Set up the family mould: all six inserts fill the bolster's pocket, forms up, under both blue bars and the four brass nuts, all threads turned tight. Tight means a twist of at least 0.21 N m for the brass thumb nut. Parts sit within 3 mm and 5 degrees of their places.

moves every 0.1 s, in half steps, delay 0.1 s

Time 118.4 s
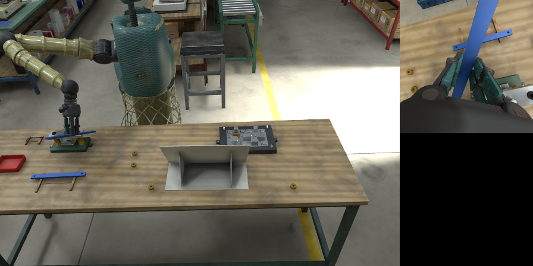C540 R323770580495585448412521543026e229681668

R513494527499494506500
hold
hold
hold
hold
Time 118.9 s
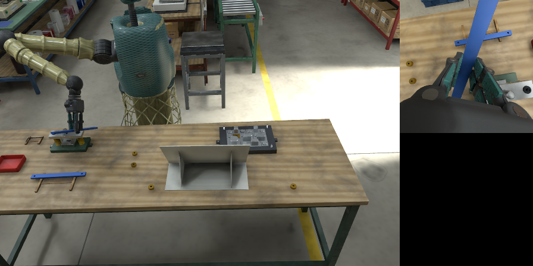C540 R325769585494584446410518539026e228680670

B500500504
R503498501 B500500512
B500500520
B500500528
R503498501 B500500536
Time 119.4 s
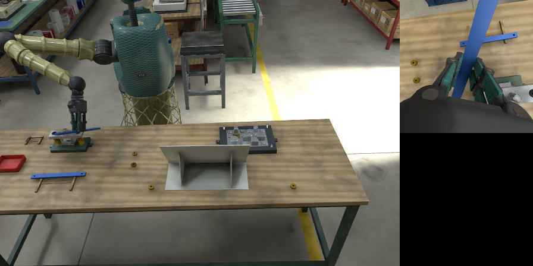C540 R334769581497584446408518534026e233680661

R504498500 B500500544
B500500551
B500500558
R503498501500498500500 B500500563
B500500568
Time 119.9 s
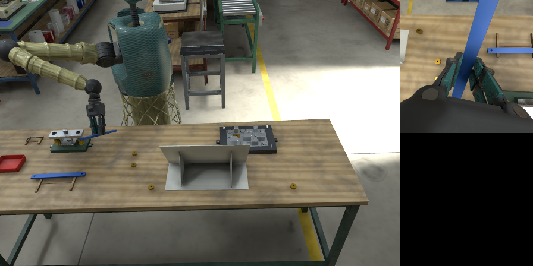C540 R367769572508584447403518515026e252680630

B500500573
B500500576
R504498502 B500500579
B500500582
B500500584
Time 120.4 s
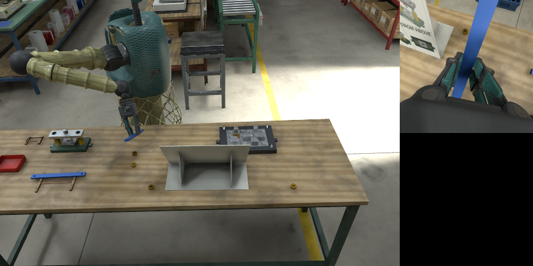C540 R412769571521584451402518489026e281680602

B500500583
B500500582
B500500581
B500500580
B500500577
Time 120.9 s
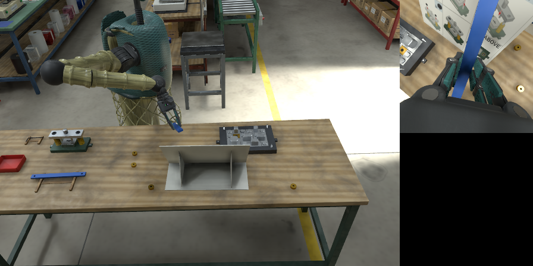C540 R463769585535584460410518460026e330679574

B500500573
B500500568
R498498501 B500500563
B500500557
R498498501 B500500550
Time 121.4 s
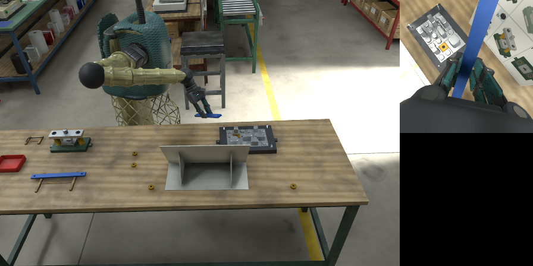C540 R501769608544584470424518438026e377679563

B500500543
B500500536
R497498499 B500500529
R497498499 B500500520
B500500511
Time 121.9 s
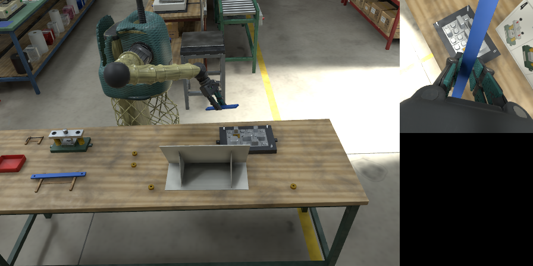C540 R518769624548584477433518428026e404680563

R497498499
hold
R498498501
R499498503500502500500
hold
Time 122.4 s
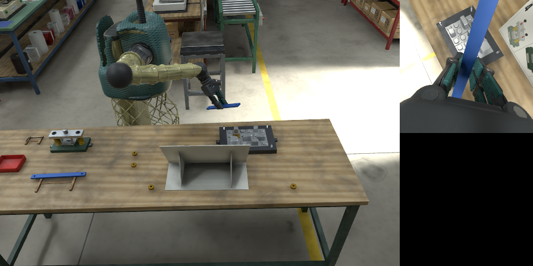C540 R519769626549584477434519427026e407680563

hold
R523494499498496504500
R554490496497488509500
R589490495495478518500
R613490494494468520500
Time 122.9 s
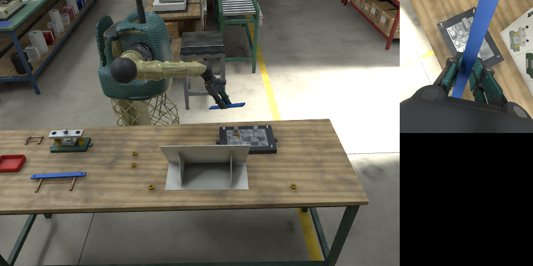C540 R527768625545587478437514424026e412675565

R623496492491460520500
R624508489489454519500e606480543
R617530489493450526500e617506541
R608554490500450536500e622528538
R586578492507454543500e625544538
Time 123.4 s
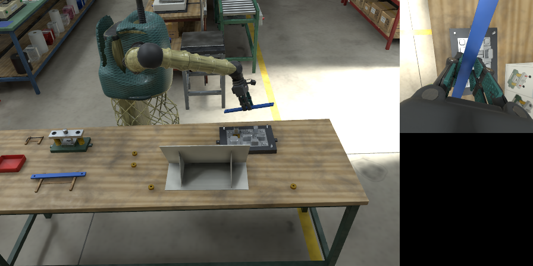C540 R559772622529595488472497404026e441666577

R557594496511460543500e621538550
R529586498510470534500e595534543
R512566500506482520500e557536522
R500536500503492508500
R498510501
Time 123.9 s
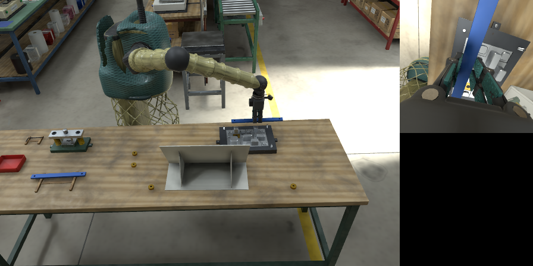C540 R570793622500600500500500400026e469677588

hold
R498498501
hold
hold
hold
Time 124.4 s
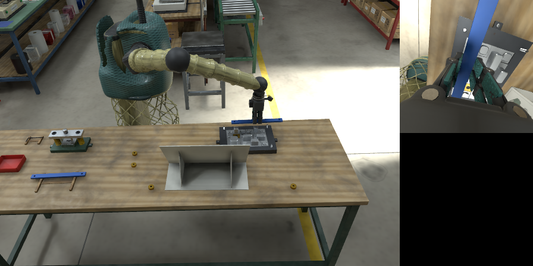C540 R570794621500600500500500400026e470678588

R498498501
hold
hold
R481500508
R464506514
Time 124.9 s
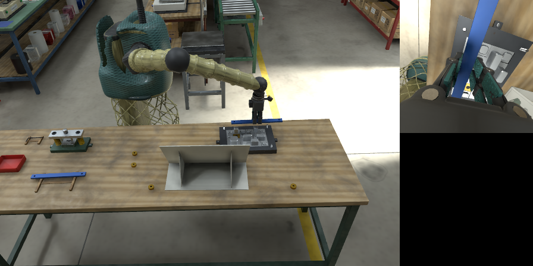C540 R570794621500600500500500400026e470678588

R451510520
R446514523501498502500
R451518520
R460522516
R476522511
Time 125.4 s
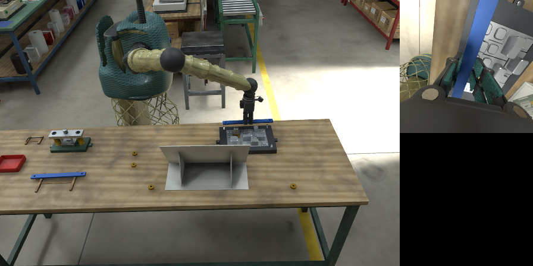C540 R557798626500600500501500400026e464676584

R490520507
R497510502
hold
R500498500
hold
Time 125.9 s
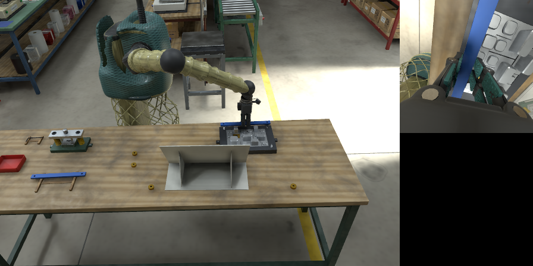C540 R555802627500600500501500400026e464677584

hold
R499498503
R500498504
hold
hold
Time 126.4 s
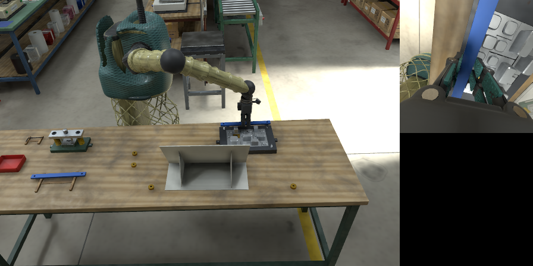C540 R555802627500600500501500400026e464677584

R499498503
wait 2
R500498500
R500502500
R500506500499502498500
R501510502
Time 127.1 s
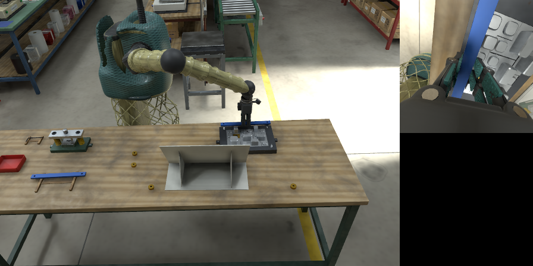C540 R555803628500600500501500400026e465677584

R499510503
R498510501
R498508501
R498508501
R501510502
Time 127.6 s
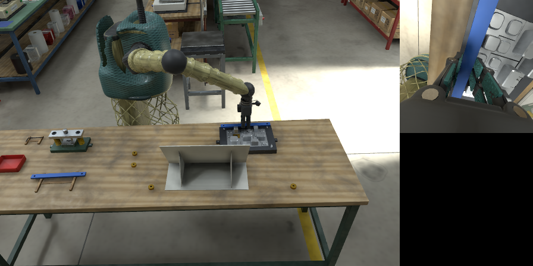C540 R555806628500600500500500400026e466679584

R501510502
R500508500
R500506500
hold
hold
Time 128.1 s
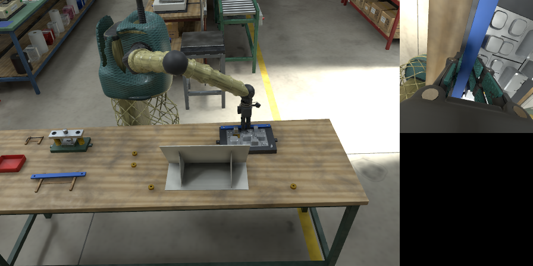C540 R555809627500600500500500400026e467680585

hold
R498498501500500500510
R498498501500500500509
hold
hold
hold
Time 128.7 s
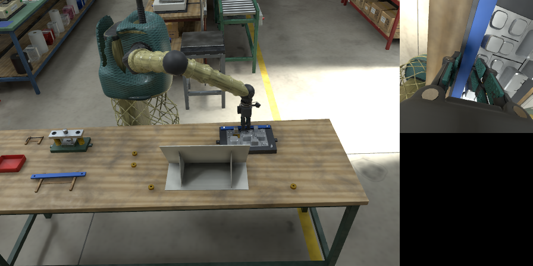C540 R555808628500600500500500400035e467680585

hold
hold
hold
R500500500
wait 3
R500478500
R498454501499496498500
R492424503494484487500
R483406504486468475513
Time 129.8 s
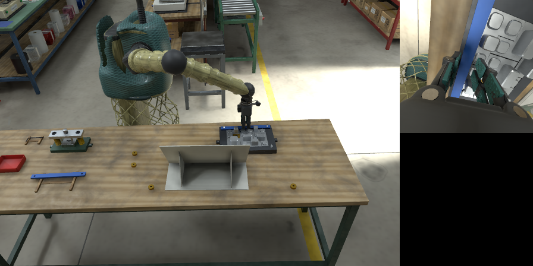C540 R555802627502600499503499400035e462675583

R468406506477454465500
R452416507471446459500
R437430510465444461500
R429442512464450463500
R439458513471464474500
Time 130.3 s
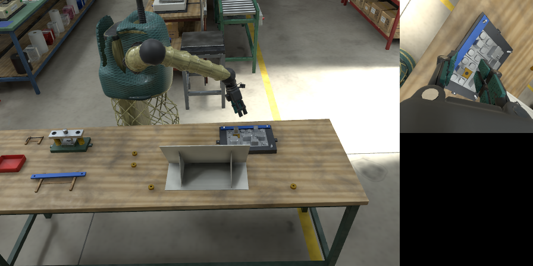C540 R545781628535593486538472412048e441662580

R454472510480480484500
R477486505491492494500
R494496502497498499500
hold
hold
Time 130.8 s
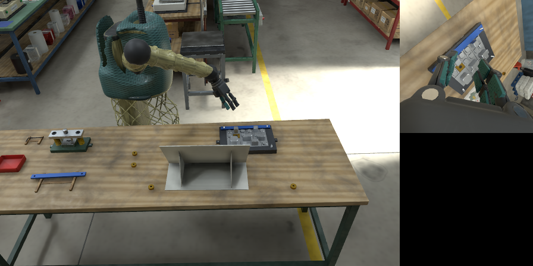C540 R535774630551584480548453426048e428660576

R500500500
R500500500 B500500496
B500500490
B500500481
B500500473
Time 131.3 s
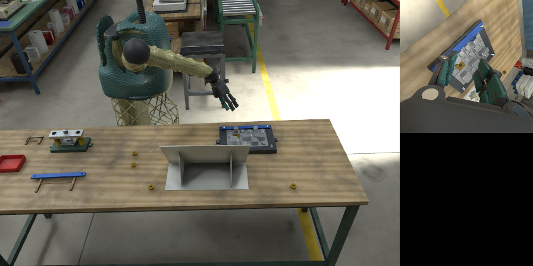C540 R532774627550584479547453425048e423660576

R497500499 B500500466
B500500459
B500500451
R497498499 B500500445
B500500439
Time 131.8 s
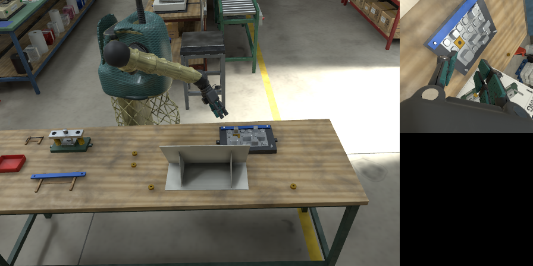C540 R513775607546584472535454418048e395660573

B500500434
B500500429
B500500425
B500500421
R498498501 B500500419
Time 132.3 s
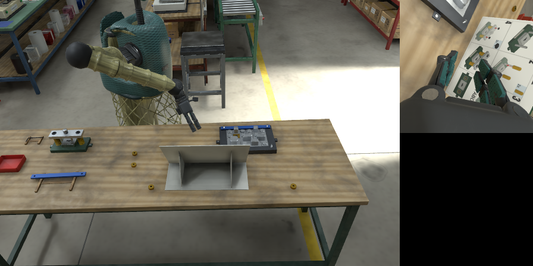C540 R474775581538584461512454412048e350660578

B500500417
B500500417
B500500415
B500500416
B500500418
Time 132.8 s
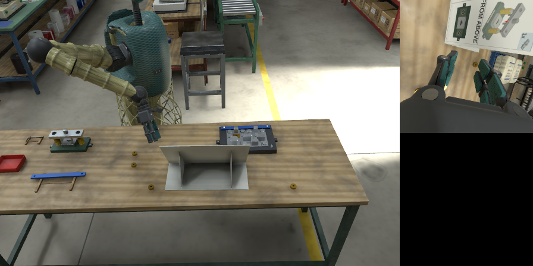C540 R426774565525584452487454412048e310660594

B500500419
B500500422
B500500426
B500500430
B500500434
